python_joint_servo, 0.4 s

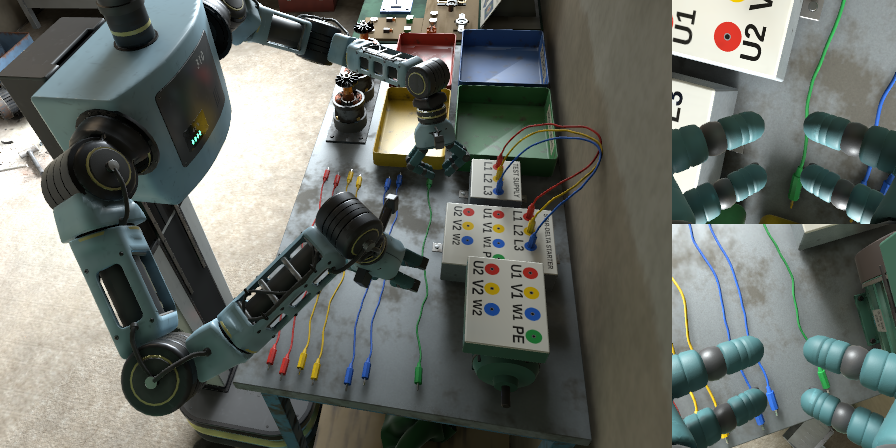R joints 33 43 -32 117 65 -91 63, 463 -145 195, 19 36 -91, 95 -29 8, 20, tips 19 -18 109, 19 18 109, -19 18 109, -19 -18 109. L joints 37 43 -44 94 63 -77 47, 523 191 99, 18 -30 -94, -96 -24 -11, 20, tips 19 18 109, 19 -18 109, -19 -18 109, -19 18 109. Torso joints 782. Base. Camera 539 -645 894, -20 63 -75, 97 20 -9
right.servo_j([0.575, 0.753, -0.567, 2.037, 1.130, -1.586, 1.107])
right.gripper.move(0.020)
right.move_thumb(0.019, -0.018, 0.109)
right.move_index(0.019, 0.018, 0.109)
right.move_middle(-0.019, 0.018, 0.109)
right.move_ring(-0.019, -0.018, 0.109)
left.servo_j([0.650, 0.749, -0.770, 1.648, 1.097, -1.345, 0.812])
left.gripper.move(0.020)
left.move_thumb(0.019, 0.018, 0.109)
left.move_index(0.019, -0.018, 0.109)
left.move_middle(-0.019, -0.018, 0.109)
left.move_ring(-0.019, 0.018, 0.109)
torso.move(0.782)
base.move(0.000, 0.000, 0.000)

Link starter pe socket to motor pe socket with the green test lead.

right.servo_j([0.654, 0.742, -0.740, 1.855, 1.038, -1.669, 0.823])
right.move_middle(-0.019, 0.019, 0.109)
right.move_ring(-0.019, -0.019, 0.109)
left.servo_j([0.685, 0.764, -0.869, 1.574, 1.032, -1.445, 0.646])
left.move_middle(-0.019, -0.019, 0.109)
left.move_ring(-0.019, 0.018, 0.110)
